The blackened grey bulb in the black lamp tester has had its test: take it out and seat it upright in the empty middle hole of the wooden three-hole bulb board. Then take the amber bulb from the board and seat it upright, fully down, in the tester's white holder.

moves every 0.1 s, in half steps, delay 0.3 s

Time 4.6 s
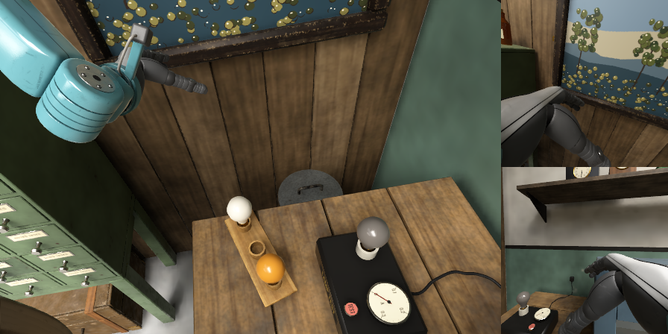C551 R502595223532560573591459494096t515488623i521606624m504606625e430632156 L464574361559560554566503425096t515512623i521394624m504394625e401513347

hold
L500502500
L498508501495498497500
L499518502486496493500e490508509
L497530503475492490500e485512512
L496542501465488486500e480518518
L499554496456486482500e475526523
L501562489449482478500e472532528
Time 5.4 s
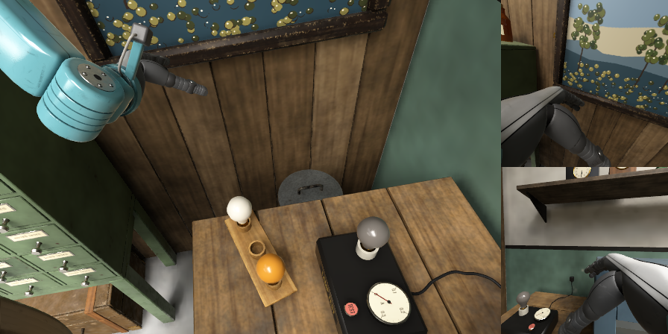C551 R502595223532560573591459494096t515488623i521606624m504606625e430632156 L463576361559561552567498426096t515512623i521394624m504394625e400514348

L505568480439476472500e469540531
L512570468429472467500e465548534
L524566457422468462500e465556534
L537558443413464459500e467566533
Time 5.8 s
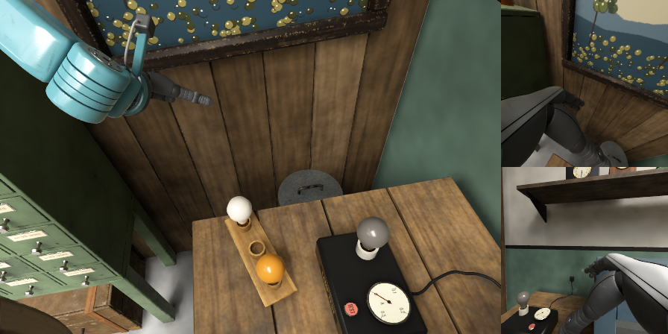C551 R502595223532560573591459494096t515488623i521606624m504606625e430632156 L463587359563568539572468439096t515512623i521394624m504394625e395519353

L549546434406458456500e469576533
L562528430402452455500e475584531
L574510429395448455500e482592527
L584490435389444456500e489596521
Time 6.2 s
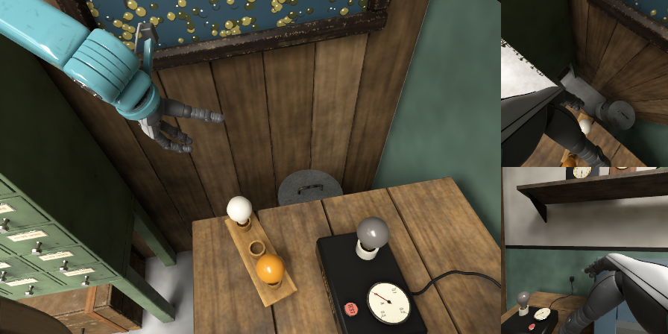C551 R502595223532560573591459494096t515488623i521606624m504606625e430632156 L469601350574565517567427487096t515512623i521394624m504394625e388531360

L592472447386442459500
L598458464385440464500
L599454484382440469500
L594458502381440473500e532596496
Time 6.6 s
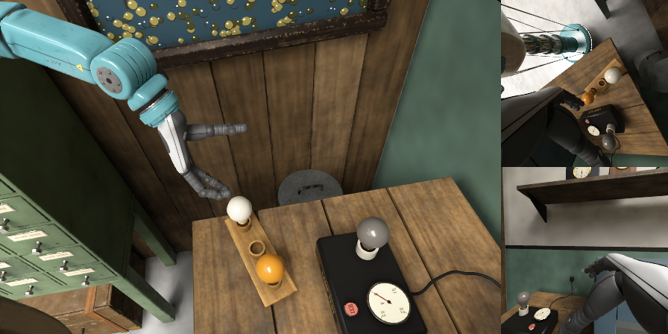C551 R502595223532560573591459494096t515488623i521606624m504606625e430632156 L484603335589546506531431566096t515512623i521394624m504394625e384549366

L589468516383440479500
L587484523385442487500
L581506524388444492500
L572524523396448496500e560578468
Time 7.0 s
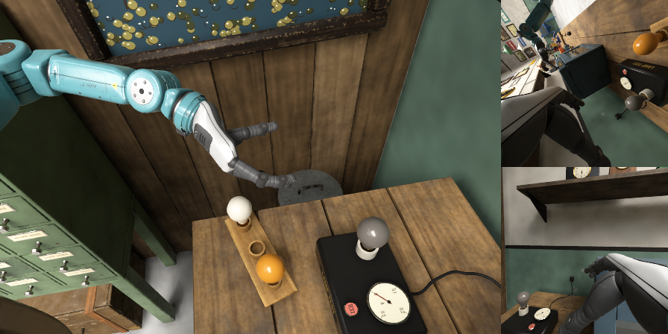C551 R502595223532560573591459494096t515488623i521606624m504606625e430632156 L504594331593533515482506598096t515512623i521394624m504394625e388571367

L564542514403452502500e563566463
L556554502411454507500e566556460
L548564487419458513500e568548458
L541568475427462515500e566538458
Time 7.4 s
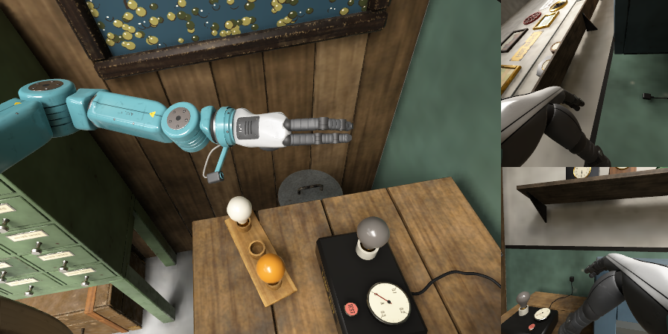C551 R502595223532560573591459494096t515488623i521606624m504606625e430632156 L521595336587544522452572549096t515512623i521394624m504394625e399588362

L532568465438466516500e561530457
L524564457449470517500e557524458
L515556455457474519500e550516462
L509550456465478517500e545512466
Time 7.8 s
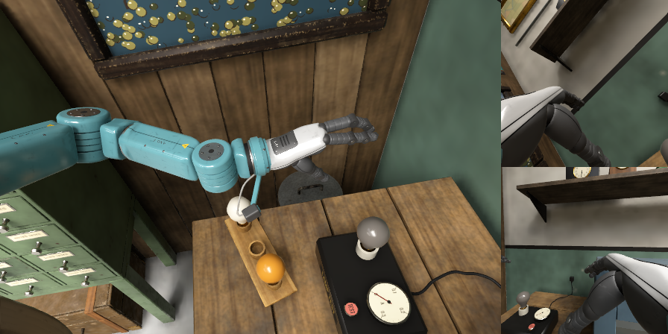C551 R502595223532560573591459494096t515488623i521606624m504606625e430632156 L532608334577562515440578484096t515512623i521394624m504394625e413599353

L506540459473482515500e538506470
L503530464479484514500e530504474
L501522471484488510500e524502479
L499516482491494506500e515502488
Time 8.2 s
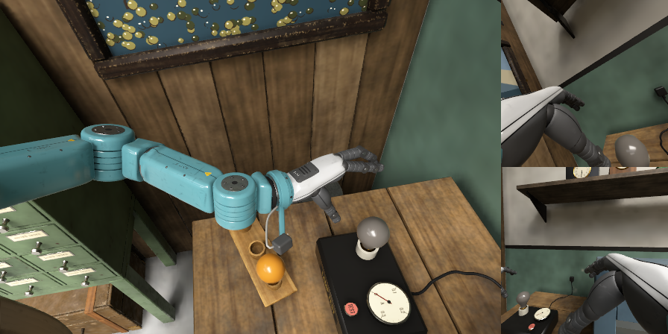C551 R502595223532560573591459494096t515488623i521606624m504606625e430632156 L535621325566575507438559448096t515512623i521394624m504394625e424603345

L500508492497496503500
hold
hold
hold
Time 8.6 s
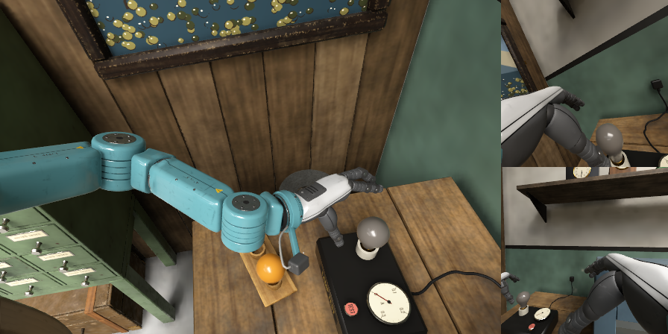C551 R502595223532560573591459494096t515488623i521606624m504606625e430632156 L535627318559580503439547436096t515512623i521394624m504394625e429603341

hold
L504512499t500496501i500504501m500504500
L512524497m500505500
L519536495t500496501i500505501m500505500
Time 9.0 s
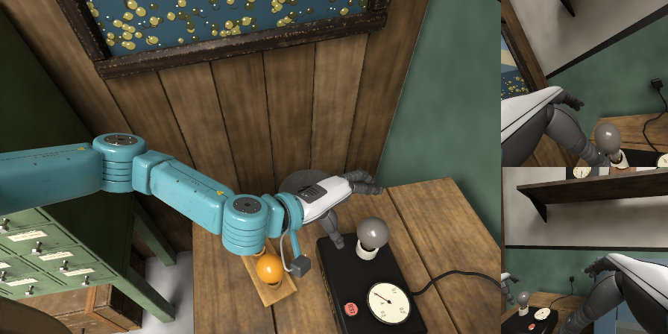C551 R502595223532560573591459494096t515488623i521606624m504606625e430632156 L535627318559581503439547436096t515512623i521394624m504394625e430604340

L523542494t500494500i500506500m500505500
L524544498t500494500m500505500
L525540500t500495500i500504500m500505500
L519528501t500495500i500505500m500505500
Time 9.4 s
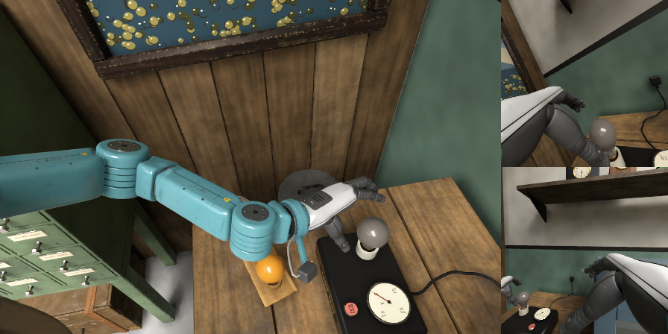C551 R502595223532560573591459494096t515488623i521606624m504606625e430632156 L538633317559581503439547436093t515507624i521400626m504399625e431605338

L513518501t500494500i500505500m500505500
L508510500i500504500m500505500
Lt500495500i500505500m500505500
L500500500t500495500i500505500m500505500
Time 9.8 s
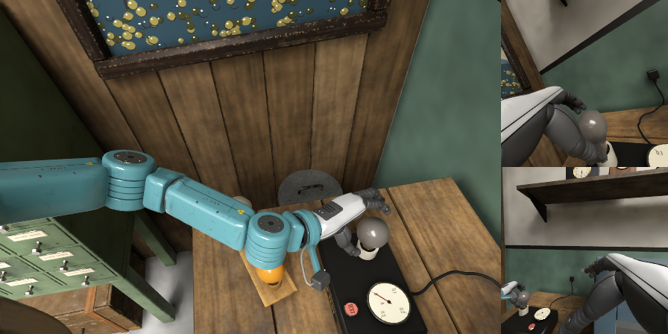C551 R502595223532560573591459494096t515488623i521606624m504606625e430632156 L543640317559581503439547436077t515499624i521408625m504406625e434608332

Lt500495500i500505500m500505500
Lt500495500i500505500m500505500
Lt500495500i500505500m500505500
Lt500495500i500505500m500505500
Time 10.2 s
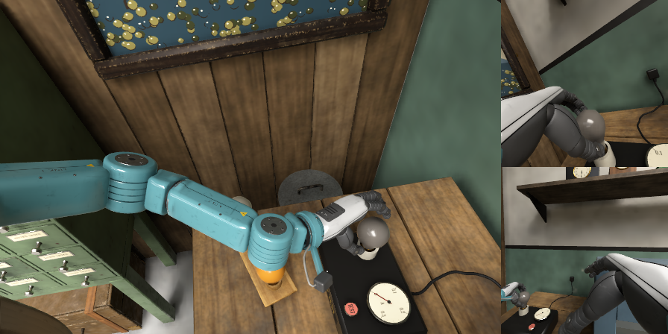C551 R502595223532560573591459494096t515488623i521606624m504606625e430632156 L543641317559581503439547436066t515494624i521413625m504412625e434608332

Lt500496500i500505500m500505500
Lt500501500i501500500m500505500
Lm500505500
Li500499500m500505500
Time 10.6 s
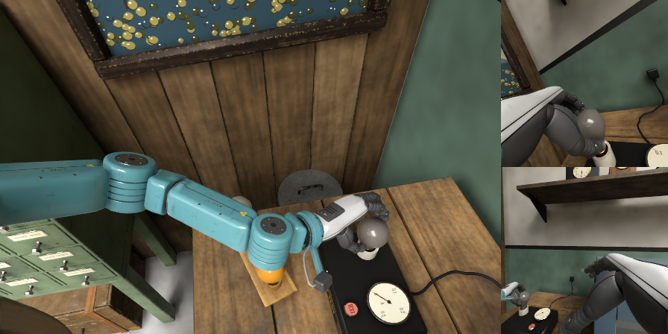C551 R502595223532560573591459494096t515488623i521606624m504606625e430632156 L543641317559581503439547436054t515489624i521419625m504420625e434608332

Lt500495500i499503500m500501500
L500500500t500486499i499508499m500502499
Lt501479498i500512499m500504499
Lt501479497i500512498m500506498
Lt501479497i500514498m500508498
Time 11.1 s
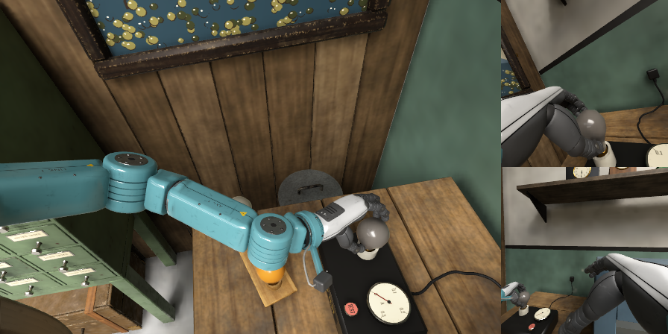C551 R502595223532560573591459494096t515488623i521606624m504606625e430632156 L543641317559581503439547436054t516489624i521419625m504422626e434608332

hold
hold
L500482500e503488510
L500464500
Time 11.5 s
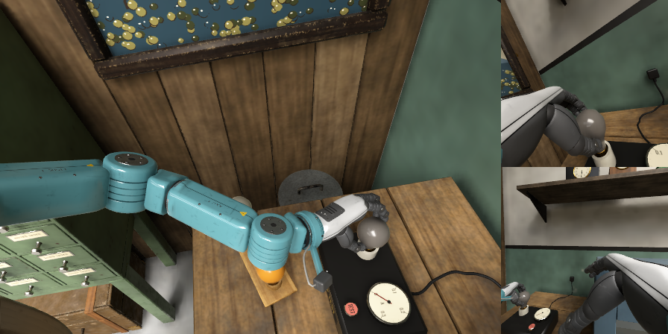C551 R502595223532560573591459494096t515488623i521606624m504606625e430632156 L543641317559581503439547436051t515487624i521420625m504422625e434608332

L498446501
L492438500
L468438504500494500500
L442452509500488500500
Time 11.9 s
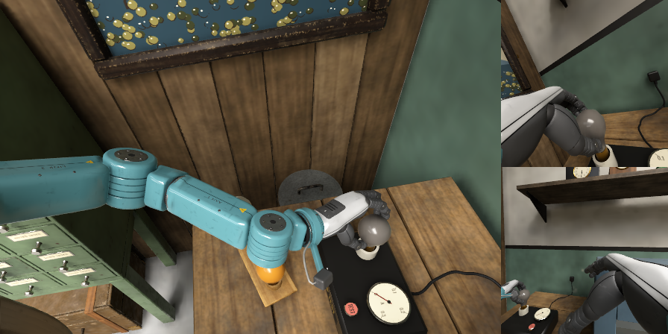C551 R502595223532560573591459494096t515488623i521606624m504606625e430632156 L543637317559581503439547436051t515487624i522420625m504422625e434606333

L418482511500482500500e463502532
L404506513500478500500e454510531
L396520513501478502500e449516526
L394522515499476502500e448516522
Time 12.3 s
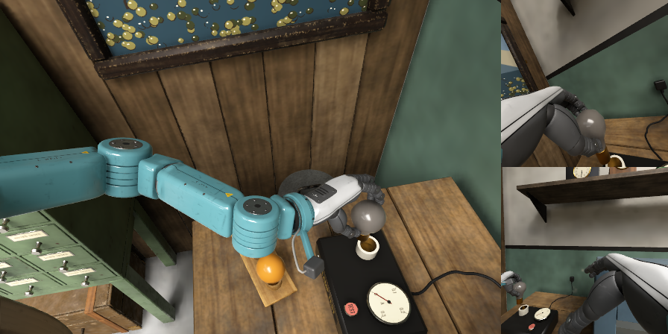C551 R502595223532560573591459494096t515488623i521606624m504606625e430632156 L537625318559581505442547433051t515487624i522420625m504422625e432604338

L394522515500476500500e449514517
L394522515500476500500e448514516
L396524515500476500500e450512513
L400528514500478500500e451512511
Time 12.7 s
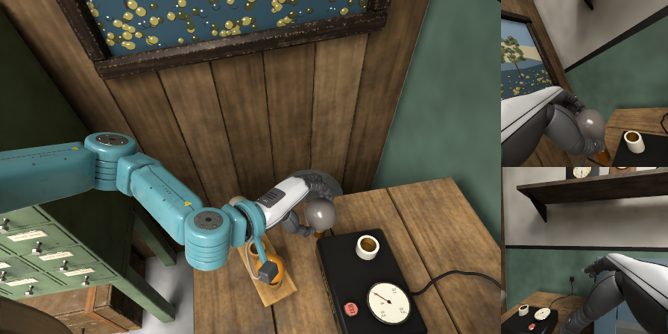C551 R502595223532560573591459494096t515488623i521606624m504606625e430632156 L515627321557581514453546425051t515487624i522420625m504422625e421606344

L416540510500482500500e458514505
L438556508501486502500e465516499
L464564505501490502500e475518492
L484562502e485518489
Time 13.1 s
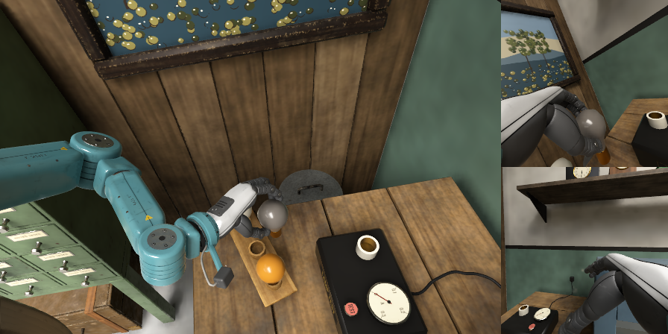C551 R502595223532560573591459494096t515488623i521606624m504606625e430632156 L494632324555581523466546418051t515487624i522420625m504422625e410609347

L494550500
L498534501
L500518500
hold
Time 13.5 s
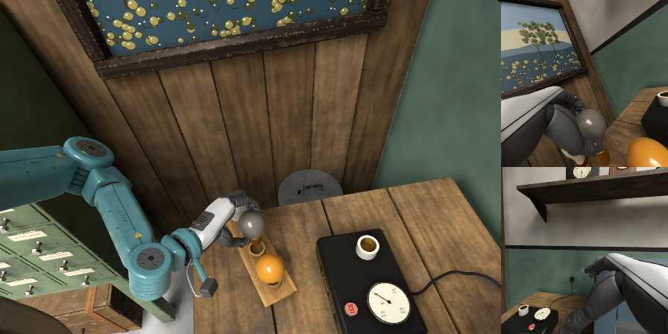C551 R502595223532560573591459494096t515488623i521606624m504606625e430632156 L485644326552581527472546416051t515487624i522420625m504422625e405612346

hold
hold
L500500500
L499504498498500501500t502479497i499514498
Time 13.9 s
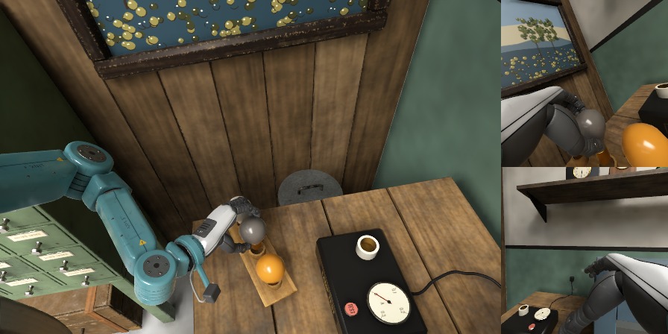C551 R502595223532560573591459494096t515488623i521606624m504606625e430632156 L484649326552581527472546416051t515487624i522420625m504422625e404614345

L499508498
L499510498
L500510500
L500510500
L500510500
L500510500
